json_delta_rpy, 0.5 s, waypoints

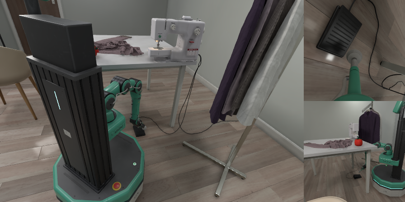R 546 23 87, 62 2 -79, 79 -7 61, 40. Camera -415 -547 1119, 74 40 -54, 51 -86 7

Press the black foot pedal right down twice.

{"arm": {"position": {"x": 10.2, "y": 99.0, "z": -0.8}, "rotation": {"roll": 0.2, "pitch": 2.1, "yaw": 11.4}}}
